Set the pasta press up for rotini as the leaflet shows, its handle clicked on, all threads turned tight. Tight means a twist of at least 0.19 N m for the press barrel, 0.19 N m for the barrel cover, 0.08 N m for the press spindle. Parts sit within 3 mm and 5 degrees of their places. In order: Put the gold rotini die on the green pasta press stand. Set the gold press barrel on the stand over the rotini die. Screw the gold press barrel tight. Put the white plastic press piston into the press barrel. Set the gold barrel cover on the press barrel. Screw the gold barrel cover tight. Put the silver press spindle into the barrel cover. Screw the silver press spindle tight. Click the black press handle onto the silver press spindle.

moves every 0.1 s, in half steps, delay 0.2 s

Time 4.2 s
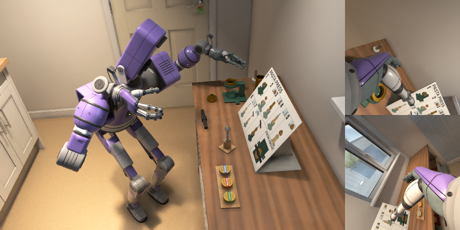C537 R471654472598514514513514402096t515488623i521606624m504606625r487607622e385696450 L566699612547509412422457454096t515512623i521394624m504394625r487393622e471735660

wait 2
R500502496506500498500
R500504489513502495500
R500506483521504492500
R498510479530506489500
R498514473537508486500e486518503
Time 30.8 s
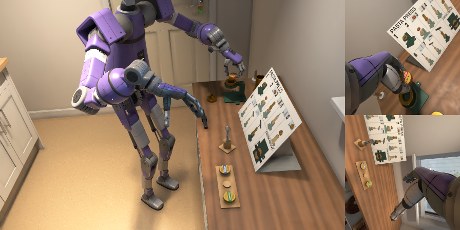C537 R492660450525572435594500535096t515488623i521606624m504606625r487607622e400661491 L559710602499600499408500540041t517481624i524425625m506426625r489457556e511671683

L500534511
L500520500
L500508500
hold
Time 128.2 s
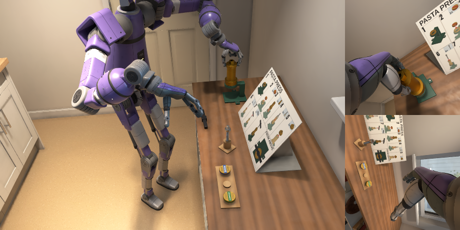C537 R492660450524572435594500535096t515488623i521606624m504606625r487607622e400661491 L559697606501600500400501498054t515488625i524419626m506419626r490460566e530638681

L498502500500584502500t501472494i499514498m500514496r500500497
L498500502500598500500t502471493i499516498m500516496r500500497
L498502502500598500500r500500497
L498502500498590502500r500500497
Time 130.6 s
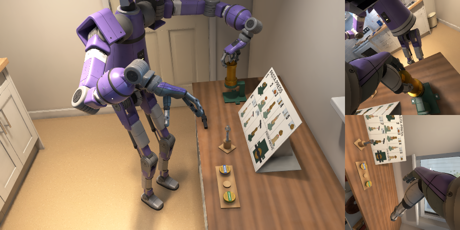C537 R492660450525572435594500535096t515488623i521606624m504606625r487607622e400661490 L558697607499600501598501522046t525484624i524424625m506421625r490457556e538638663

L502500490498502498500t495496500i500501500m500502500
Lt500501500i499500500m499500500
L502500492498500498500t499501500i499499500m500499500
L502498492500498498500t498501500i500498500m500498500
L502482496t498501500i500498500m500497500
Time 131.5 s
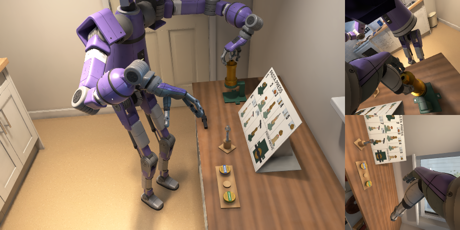C537 R492660450524572435594500535096t515488623i521606624m504606625r487607622e400661490 L558688605500600500597500523061t522491625i524416626m506414625r490459559e538636663

L489492440500470500500t496500500m501500500r500500505e504498484
L487508428500464500500t497500500
L485514424500462500500r500500502
L485518424500462500500
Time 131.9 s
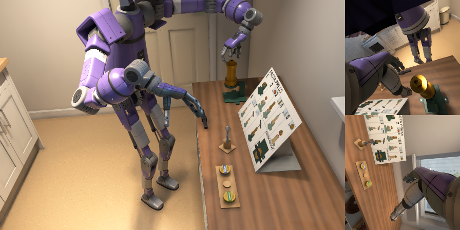C537 R492660449524572435594500535096t515488623i521606624m504606625r487607622e400661491 L556686593500600501590500544063t516492625i524415625m507414625r490459565e539634660

L487516422498462500500
L487516422498462500500
L487516424498462500500e506504476
L487516426498462500500
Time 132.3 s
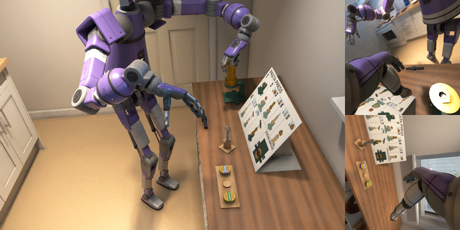C537 R492660450524572435594500535096t515488623i521606624m504606625r487607622e400661491 L553689578500600501576500565063t515493625i524415625m507414625r490460566e540637655

L485516424500462498500
L485516424500462498500
L487516424498462500500
L487518426498464500500
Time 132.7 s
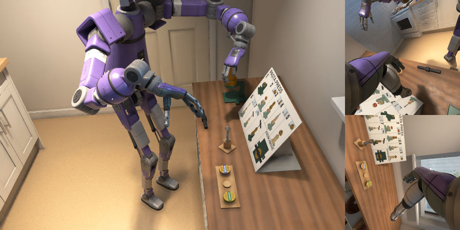C537 R492660450524572435594500535096t515488623i521606624m504606625r487607622e400661490 L550692561500600501554499584063t515493625i524414625m507414625r490460566e541638648

L485518424498462498500e503496456
L487516424500462498500e501490452
L487514424500462500500e499492446
L487516424498462500500
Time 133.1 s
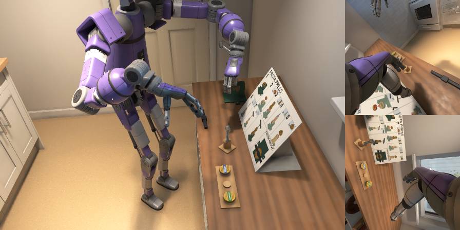C537 R492660450524572435594500535096t515488623i521606624m504606625r487607622e400661490 L547696544500600501528500596063t515493625i524414625m507414625r490460566e542637638

L487518426498464498500
L487516426500464498500
L487514424500462498500
L487516424500462498500
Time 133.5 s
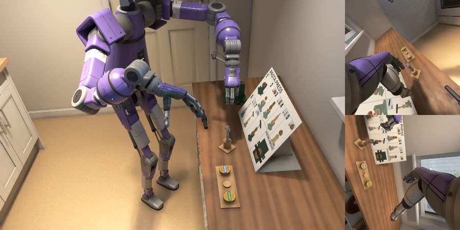C537 R492660450524572435594500535096t515488623i521606624m504606625r487607622e400661491 L544700528499600500499500600063t515493625i524414625m507414625r490460566e540637624

L487518422500462498500
L489520426500462498500e469504423
L489522430500464498500
L493528456500478498500
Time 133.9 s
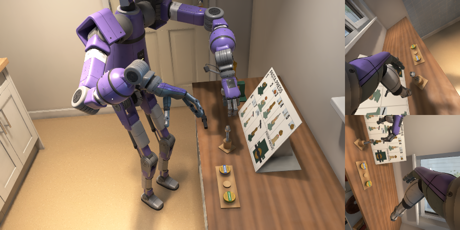C537 R492660450524572435594500535096t515488623i521606624m504606625r487607622e400661490 L541703511499600500471499596063t515493625i524414625m507414625r490460566e534638607

L498536482500490498500
L502528498
L500514500
L500504500498500500500
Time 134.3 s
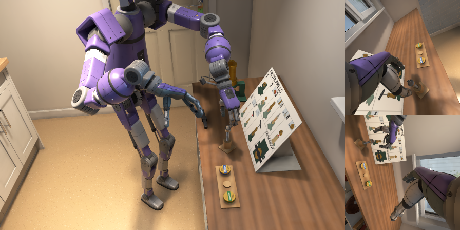C537 R492660450524572435594500535096t515488623i521606624m504606625r487607622e400661490 L540710505500600500461500592063t515492625i524414625m507414625r490460566e530641600

L500502500
hold
hold
hold
hold
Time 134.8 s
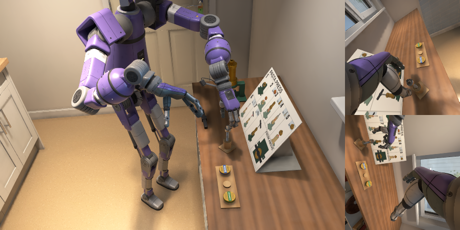C537 R492660450524572435594500535096t515488623i521606624m504606625r487607622e400661490 L540710505500600500461500592063t515492625i524414625m507414625r490460566e530642600

hold
L500498502
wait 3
L500516498t500495500i500505500m500505500
L500532498502500500500t500490500i500511500m500511500
L500540500t500488500i500511500m500511500
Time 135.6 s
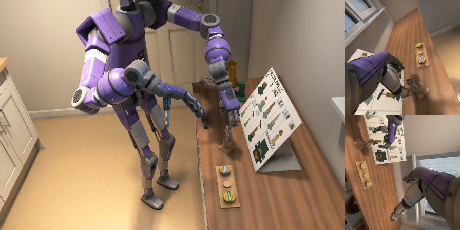C537 R492660450524572435594500535096t515488623i521606624m504606625r487607622e400661490 L540710505500600499461500592063t515492625i524415625m507415625r490460566e530643600

L500536500t500494499i499503499m500503499
L498534500t500501500i500502500m500502500
L500530500t500498500i500502500m500502500
L500518500t500491499i500506500m499506499r500500499
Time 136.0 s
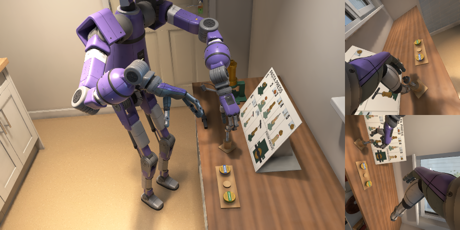C537 R492660450524572435594500535096t515488623i521606624m504606625r487607622e400661490 L540719505500600501461499592042t515482624i524424625m507424625r490460566e527647599

Lt500499500i500501500m500501500r500500501
Lt499500500r500500501
hold
Lt500498500i500503500m500503500
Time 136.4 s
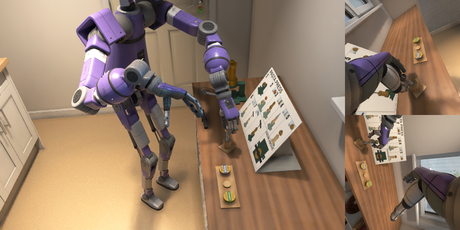C537 R492660450524572435594500535096t515488623i521606624m504606625r487607622e400661490 L540722505500600500461500592037t515479624i524427625m506427625r490460566e527649598

Lt500496500i500505500m500505500
Lt500495500m500505500
Lt500496500i500505500m500505500
Lt500496500i500505500m500505500
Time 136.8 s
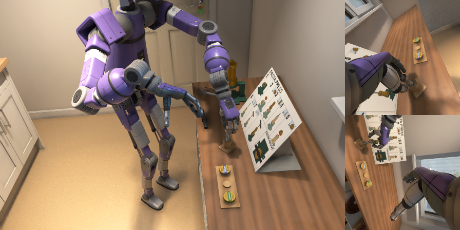C537 R492660450524572435594500535096t515488623i521606624m504606625r487607622e400661490 L540722505500600500461500592032t515477624i524430625m506430625r490460567e527649598

Lt500496500i500505500m500505500
Lt500496500i500505500m500505500
Lt500499500i500505500m500505500
Lt500496499i499502499m500502499r500500499
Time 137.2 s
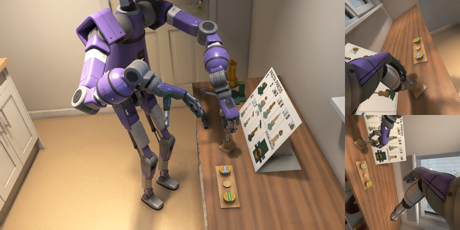C537 R492660450524572435594500535096t515488623i521606624m504606625r487607622e400661490 L540722505500600500461500592022t515473624i524436625m506436625r490460567e527649598

L500502500t501487497i499504499m500504498r500500497
Lt502479493i499507497m499507496
Lt502478493i499509497m499509496r500500497
Li498511496m499511495r500500497
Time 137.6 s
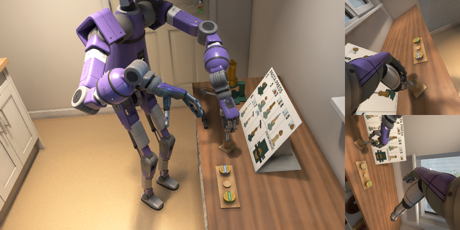C537 R492660450524572435594500535096t515488623i521606624m504606625r487607622e400661490 L540722505500600500461500592019t515471624i524437625m506437625r490460564e527649598

Lr500500497
Lm500511496r500500497
Lr500500497
hold
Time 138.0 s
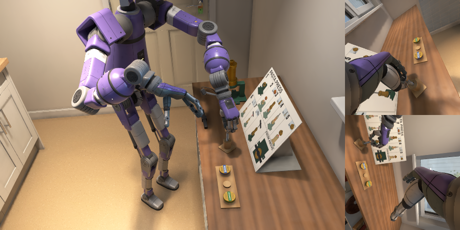C537 R492660450524572435594500535096t515488623i521606624m504606625r487607622e400661490 L540722505500600500461500592018t515470624i524438625m506438625r490460561e527649598

L500496500r500499497
L500482500e506482502
L500464500
L500450500r500499499
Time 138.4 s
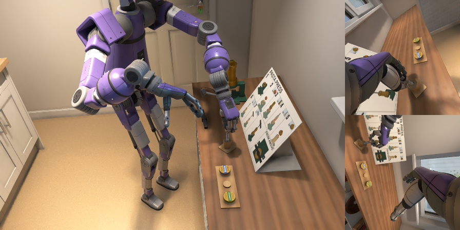C537 R492660450524572435594500535096t515488623i521606624m504606625r487607622e400661490 L540720505500600501461499592018t515471624i524438625m506438625r490459557e527648598

L500446500
L500444500
L502444506
L512444526500494500500
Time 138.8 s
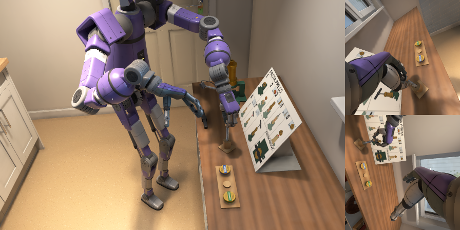C537 R492660450524572435594500535096t515488623i521606624m504606625r487607622e400661491 L540710505500600500461500592018t515471624i524438625m506438625r490458556e530641600

L523442550500486500500e531458549
L533448571500480500500e535458567
L537454585500478500500e533466579
L540458591500478502500e529472584
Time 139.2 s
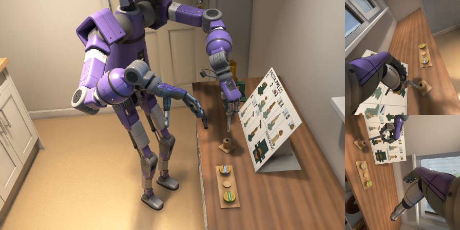C537 R492660449525572435594500535096t515488623i521606624m504606625r487607622e400661491 L544697515501600500452500588018t515471624i524438625m506438625r490458556e536633611

L542456591500476502500e523472584
L540458591502476500500e515474582
L540454593502476500500e509474582
L534454593502474500500e505474582
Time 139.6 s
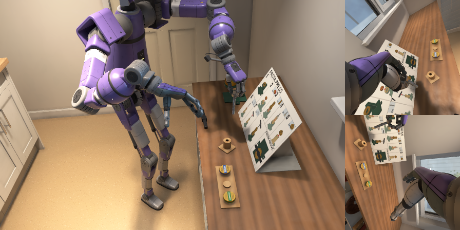C537 R492660450525572435594500535096t515488623i521606624m504606625r487607622e400661491 L552689533500600500439500579018t515471624i524438625m506438625r490458556e542627629

L528458596502474502500e501476582
L522458596500476502500e495478582
L516452600500476500500e487478586
L508456600502476500500e483482582
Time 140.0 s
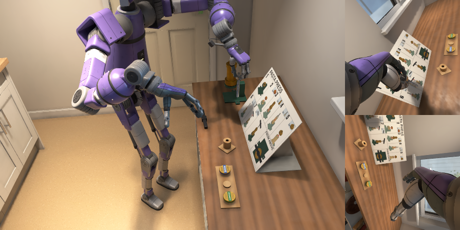C537 R492660450524572435594500535096t515488623i521606624m504606625r487607622e400661490 L559679553500600500425500567018t515471624i524438625m506438625r490458556e542622648

L504456600502474500500e479484580
L500458602502474502500e473490582
L496454600502476500500e467490583
L494456598502476500500
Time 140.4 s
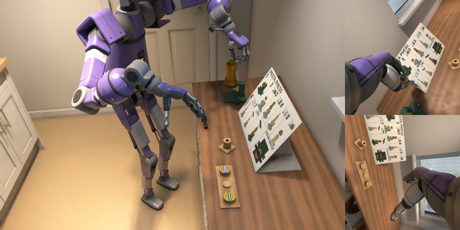C537 R492660450524572435594500535096t515488623i521606624m504606625r487607622e400661490 L560669575500600500414501551018t515471624i524438625m506438625r490458556e537619667

L496458600502476502500
L496466592502478502500
L495476584502480500500
L497502550500488500500
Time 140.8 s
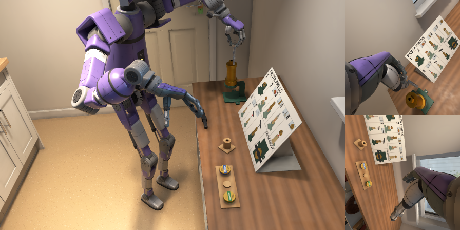C537 R492660450525572435594500535096t515488623i521606624m504606625r487607622e400661491 L559660597500600500406500535018t515471624i524438625m506438625r490458556e528619683

L500524518
L502522500t500480493r500499500
L502508498
L500502500
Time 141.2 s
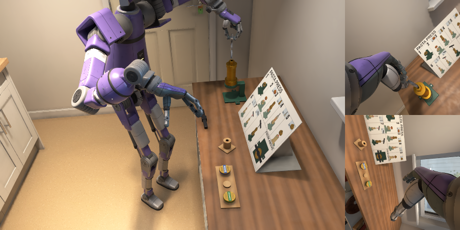C537 R492660450524572435594500535096t515488623i521606624m504606625r487607622e400661491 L559661606500600500404500528018t515471624i524438625m506438625r490458556e525621689

hold
hold
hold
L500506502
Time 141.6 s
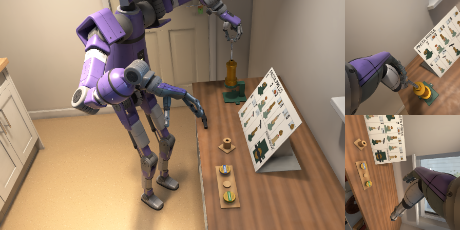C537 R492660450524572435594500535096t515488623i521606624m504606625r487607622e400661491 L559662606500600500404500528018t514470624i524438625m506437625r490457556e525621689

L500512502
L500516502
L502518500
L500522500t502480494m499512495
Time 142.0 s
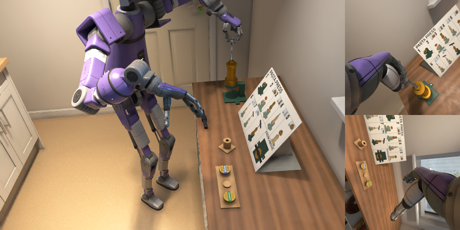C537 R492660450524572435594500535096t515488623i521606624m504606625r487607622e400661491 L559664607500600500404500528018t514470624i524438625m506437625r490457556e525622689

L500524500
L500514500
hold
L500502504
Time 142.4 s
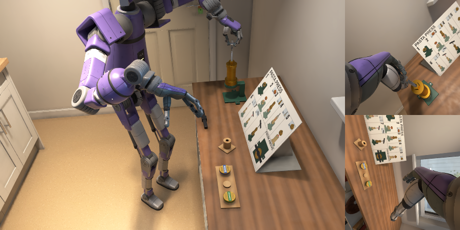C537 R492660449524572435594500535096t515488623i521606624m504606625r487607622e400661491 L559668606500600500404500528018t515471624i524438625m505438625r490457556e525623689

hold
Lt502476492i498512496m500512494
L500502502502512500500t502474490i498513495m500513493
L502502502502530500500t502473490i498514495m500514493
L500502502500560502500
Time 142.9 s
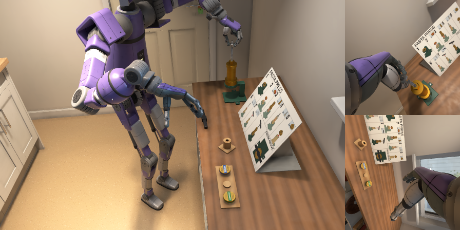C537 R492660449524572435594500535096t515488623i521606624m504606625r487607622e400661491 L559668606501600500405500531017t515470624i524438625m505438625r490457556e524623690

L500502502500584502500m500513494
L502502502500594500500
L502502502498596500500
L502502502498594500500
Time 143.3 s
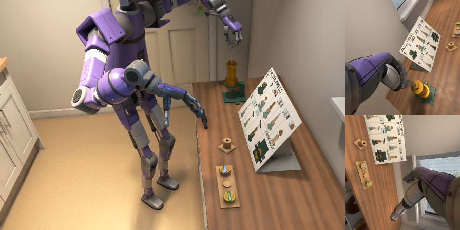C537 R492660450525572435594500535096t515488623i521606624m504606625r487607622e400661491 L559669606500600501444499583017t515470624i524438625m506438625r490457556e519625695

L502502500498594500500
L502502500500596500500e535490461
L502502500500602500500
L502502498498604500500
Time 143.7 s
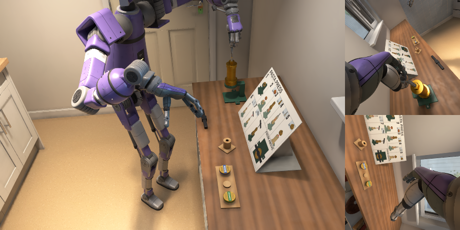C537 R492660450524572435594500535096t515488623i521606624m504606625r487607622e400661491 L559669606500600501503499600017t515470624i524438625m506438625r490457556e523624691

L500502498498604500500
L500502498500604500500e551490415
L500502498502604500500
L500502498502604500500
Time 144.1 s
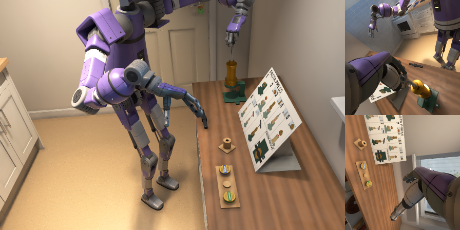C537 R492660450524572435594500535096t515488623i521606624m504606625r487607622e400661491 L559669606500600500573500568017t515470624i524438625m506438625r490457556e533623676

L498502498500606502500e531494413
L498502498500582502500
L500502498500540500500
hold
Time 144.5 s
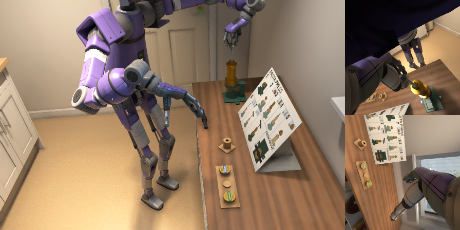C537 R492660449524572435594500535096t515488623i521606624m504606625r487607622e400661491 L559669606500600499600500504017t515470624i524438625m506438625r490457556e539621660

hold
hold
Lt500486496i498507498m500507497
L498502498500498500500t500501500i500501500m500501500
Li500499500m500499500
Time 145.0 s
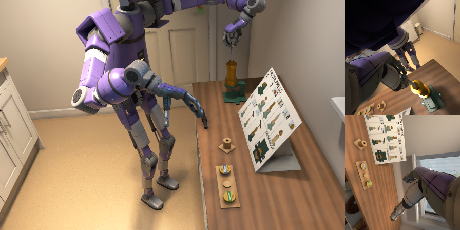C537 R492660450524572435594500535096t515488623i521606624m504606625r487607622e400661491 L559669606500600499600500499017t515470624i524438625m506438625r490457556e540621659

L500502498500492500500t500501500i500498500m500498500
L502502498500458500500t500501500i500498500m500497500
L500500500500422500500t500502500i500497500m500497500
L500500502500404500500t500504500i500495500m500495500r500501504e473500576
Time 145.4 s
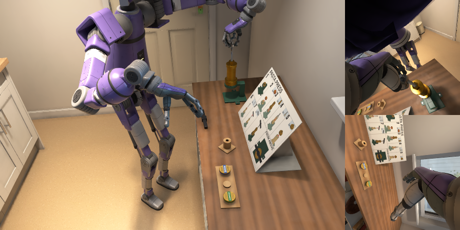C537 R492660449524572435594500535096t515488623i521606624m504606625r487607622e400661491 L559669606500600500599500513023t515473624i525435625m506436625r490457556e539622661

L500500502500402500500i499495500m500495500r500502506
L500498502498402500500t500502500i499497500r500503507
L500496500498400500500r500501505
L500498502498402500500r500500504
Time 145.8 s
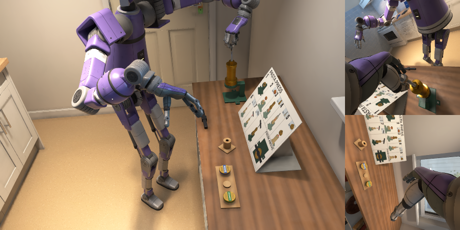C537 R492660450525572435594500535096t515488623i521606624m504606625r487607622e400661490 L559669606501600501565499576031t515477624i524430625m506430625r490459562e532623678

L500498502498402500500r500500502
L500498500498404500500
L498500500500404500500
L498500500500404500500
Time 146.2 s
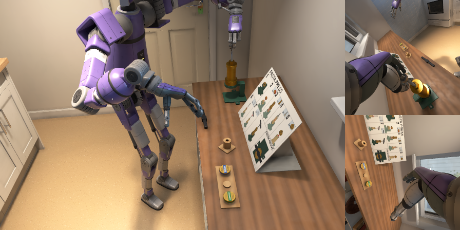C537 R492660450525572435594500535096t515488623i521606624m504606625r487607622e400661490 L559669606500600501486499599032t515477624i524430625m506430625r490460566e522625692

L500500500498406500500
L500500498500404500500
L500500498500404500500e522488480
L502500498500402498500
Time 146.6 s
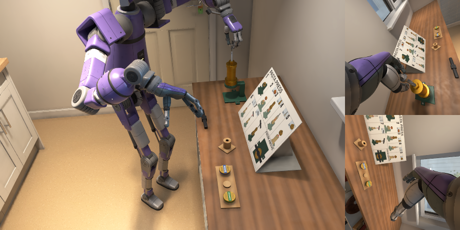C537 R492660450524572435594500535096t515488623i521606624m504606625r487607622e400661490 L558669606499600501430499572032t515477624i524430625m506430625r490460566e519625695

L502498500500402498500
L502500500500400500500
L500500500502406500500e553476421
L500500500502438500500
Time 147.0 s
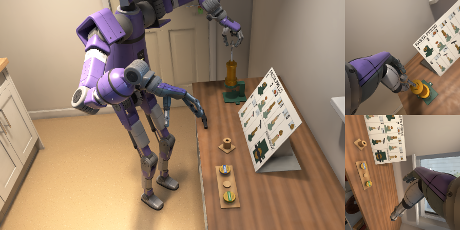C537 R492660450524572435594500535096t515488623i521606624m504606625r487607622e400661491 L559669606500600499400500507032t515477624i524430625m506430625r490460566e528622684

L502498500502476500500
L500502502
hold
hold
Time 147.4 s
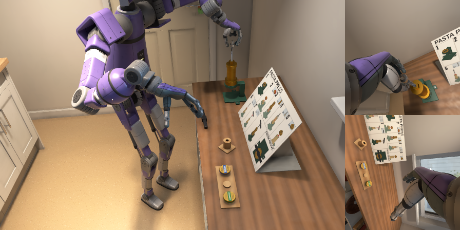C537 R492660450524572435594500535096t515488623i521606624m504606625r487607622e400661491 L559669606500600500402500479032t515477624i524430625m506430625r490460566e532619677

hold
Lt500495500i500504500m500505500
L500500500500502500500
Lt500495500i500504500
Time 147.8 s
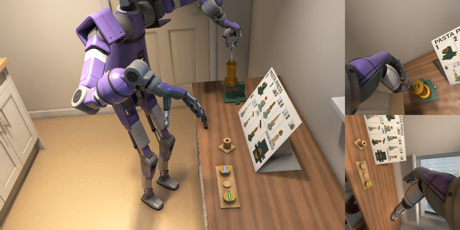C537 R492660450524572435594500535096t515488623i521606624m504606625r487607622e400661491 L559669606500600500402500479027t515475624i524432625m506432625r490460566e532619677

L500500500500502500500t500496500i500504500m500505500
L500500500500502500500t500499500i500504500
L500500500500510500500i500502500m500501500
L500500500500546502500t500489497i499504499m500503498r500500499
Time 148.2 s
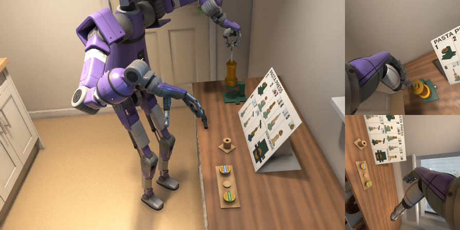C537 R492660450524572435594500535096t515488623i521606624m504606625r487607622e400661491 L559669606500600500402500481021t515472625i524436625m506436626r490460566e532619677

L498502500500582502500t502478493i499508497m500508496r500500497
L498502502500596500500t502472489i498512495m500512494
L500500500498602500500t502474490i498513496r500500497
L500500500498598500500t502474490i498514495m499513494r500500497
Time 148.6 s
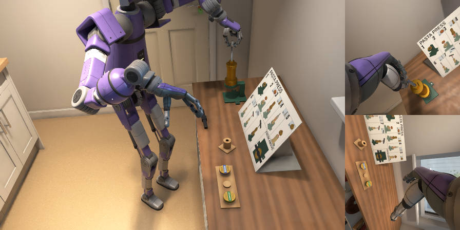C537 R492660450525572435594500535096t515488623i521606624m504606625r487607622e400661491 L559669606499600501405499532018t516469624i524436625m506437625r490460563e524623689

L500500500498594500500
L500500500498592500500r500500497
L500500500498594500500
L500500500500596500500r500499497
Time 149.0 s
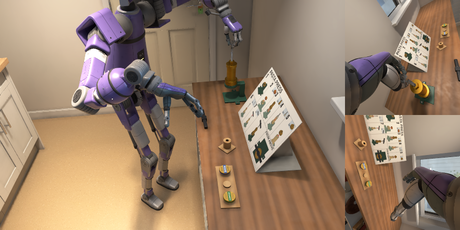C537 R492660450524572435594500535096t515488623i521606624m504606625r487607622e400661491 L559669606500600501450499587017t516469624i524437625m505437624r490460560e518625696

L500500498500596500500
L500500498500600500500e541488453
L500500500500600500500t501474490i497513496r500499499
L500498498500602500500
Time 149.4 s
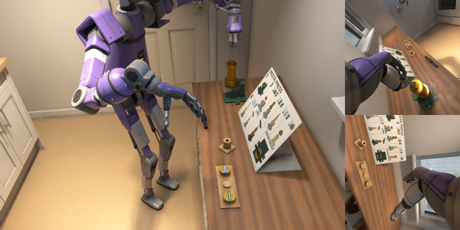C537 R492660450524572435594500535096t515488623i521606624m504606625r487607622e400661491 L559669606500600501520499598017t516469624i524437625m505437624r490459557e525624689

L498500498500602500500
L498500498500602500500m501513495r499499499e543490417
L498500498500602500500
L498500498502604498500
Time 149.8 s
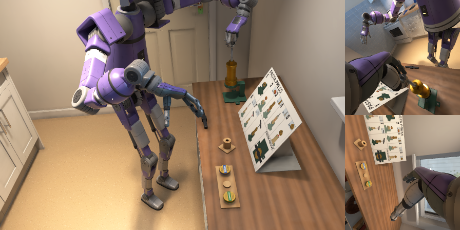C537 R492659450524572435594500535096t515488623i521606624m504606625r487607622e400661490 L559669606500600499587500549017t516469624i523437625m506437625r490457556e535622673

L498500500502604498500e525492422
L498500500502580500500
L498500500504540500500
hold
